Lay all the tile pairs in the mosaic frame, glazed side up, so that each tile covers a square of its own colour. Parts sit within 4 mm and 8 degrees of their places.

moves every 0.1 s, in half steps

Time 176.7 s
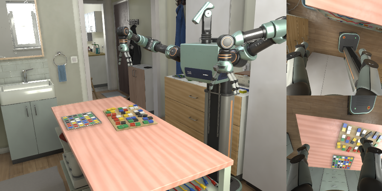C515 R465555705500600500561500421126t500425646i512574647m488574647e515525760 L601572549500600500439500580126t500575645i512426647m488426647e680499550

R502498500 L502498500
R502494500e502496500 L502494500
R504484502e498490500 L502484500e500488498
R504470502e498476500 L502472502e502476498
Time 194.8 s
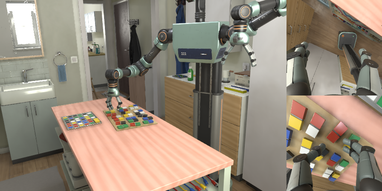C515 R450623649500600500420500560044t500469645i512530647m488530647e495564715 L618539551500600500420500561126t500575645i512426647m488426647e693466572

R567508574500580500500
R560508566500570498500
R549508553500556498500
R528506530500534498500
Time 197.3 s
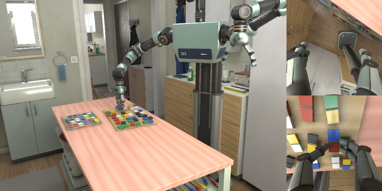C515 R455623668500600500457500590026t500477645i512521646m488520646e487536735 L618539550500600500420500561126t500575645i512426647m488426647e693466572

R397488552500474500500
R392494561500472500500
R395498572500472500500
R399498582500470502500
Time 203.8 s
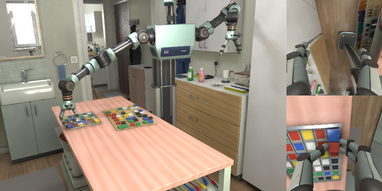C515 R383630602496600498411495454026t500477645i512521646m488520646e431541661 L651539675500600500405500469126t500575645i512426647m488426647e677466749

Rt500506499m500496499
R502498500t500502500i500498500m500498500
R502494500t500499500i500501500m500501500
R500490502t500498500i500502500m500502500
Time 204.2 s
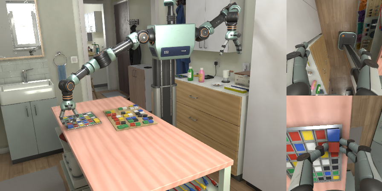C515 R383629601496600498411495454028t500476646i512521646m488520647e431541660 L652539675500600500405500469126t500575645i512426647m488426647e677465749

R500480502t500497500i500504500m500504500
R502474502500496500500t500496500i500505500m500505500
R512472499500480500500t500493500i500508500m500509500
R522474493502462500500i500507500
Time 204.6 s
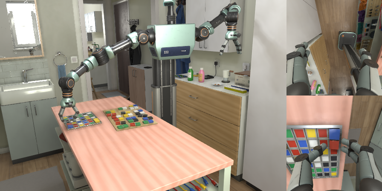C515 R384625601496600498416495446040t500471646i512527646m488527647e429536663 L651539675500600500405500469126t500575645i512426647m488426647e677466749

R537480488504442500500
R547488485504428500500m500503500
R553494485504418500500
R553496485504414500500
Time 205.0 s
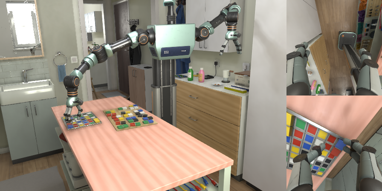C515 R394623598496600499456497410046t500468646i512531646m488531647e426532665 L652539675500600500405500469126t500575645i512426647m488426647e677465749

R553496487502416498500
R553496489502416498500
R555498491504414498500
R557498492504414498500
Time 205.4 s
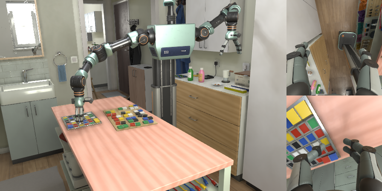C515 R405623595498600499515500401046t500468646i512531646m488531647e426531665 L652539675500600500405500469126t500575645i512426647m488426647e677465749

R557498494502414498500
R554496495502416498500
R554496497502416498500
R554498497502414496500
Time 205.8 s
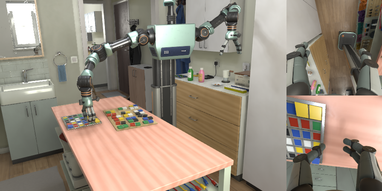C515 R417623593499600500569500428046t500468646i512531646m488531647e425530665 L652539675500600500405500469126t500575645i512426647m488426647e677466749

R556498502502414496500
R556498502500414498500
R554498505500416498500
R556496506500414498500
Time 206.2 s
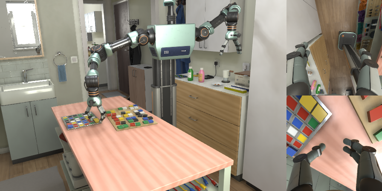C515 R428623594501600500598500482046t500468646i512531646m488531647e425531666 L652539675500600500405500469126t500575645i512426647m488426647e677466749

R556496510500414500500
R556498510500414500500
R555498512500414500500
R555498514500414498500
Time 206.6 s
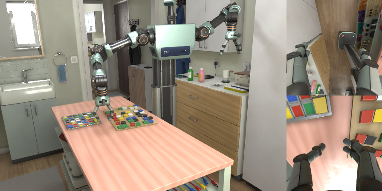C515 R440622595500600500590500543046t500468646i512531646m488531647e426532667 L652539675500600500405500469126t500575645i512426647m488426647e677466749

R551498515500416498500
R553498515500416498500
R553498517500416500500
R553502521500414500500
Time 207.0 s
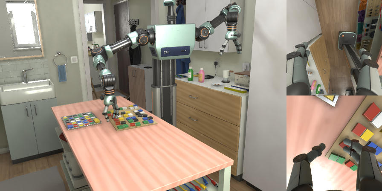C515 R451623599500600500549500587046t500468646i512531646m488531647e426534668 L652539675500600500405500469126t500575645i512426647m488426647e677466749

R553506521500414500500
R549508521500420498500
R541510519500430498500
R531510516500446500500
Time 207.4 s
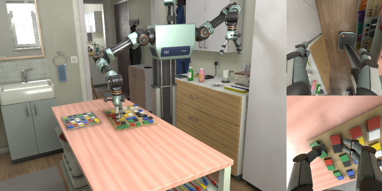C515 R461625602500600501496499600046t500468646i512531646m488531647e428541671 L652539675500600500405500469126t500575645i512426647m488426647e677466749

R519506511500468500500
R508502504498488500500
hold
R500500502500500500500
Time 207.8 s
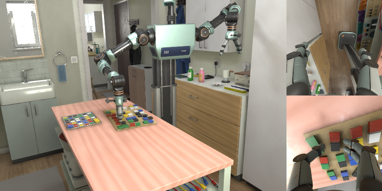C515 R462626603500600500486500599046t500468646i512531646m488531647e429544672 L652539675500600500405500469126t500575645i512426647m488426647e677466749

hold
hold
R498510504500498500500t500504500i500496500m500496500
R498522506t500505500i500495500m500495500
